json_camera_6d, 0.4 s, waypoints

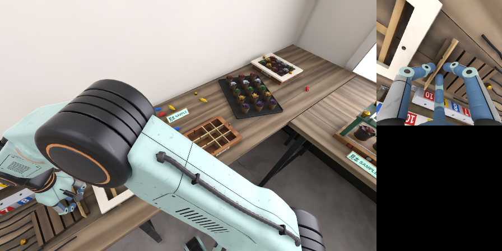R -385 247 594, 1 63 78, -76 51 -41, 19, tips 0 -18 146, 15 9 147, -15 9 147. Base. Camera 657, 0 -63 -78
{"arm": {"position": [-0.385, 0.247, 0.594], "rotation": [0.650, 0.589, -0.480, -0.760, 0.508, -0.406], "gripper": 0.019, "thumb": [0.000, -0.018, 0.146], "index": [0.015, 0.009, 0.147], "middle": [-0.015, 0.009, 0.147]}, "base": [0.000, 0.000, 0.000]}

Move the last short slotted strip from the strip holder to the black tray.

{"arm": {"position": [-0.385, 0.248, 0.595], "rotation": [0.650, 0.589, -0.480, -0.760, 0.508, -0.406], "gripper": 0.009, "thumb": [0.000, -0.014, 0.147], "index": [0.010, 0.006, 0.147], "middle": [-0.010, 0.006, 0.147]}, "base": [0.000, 0.000, 0.000]}
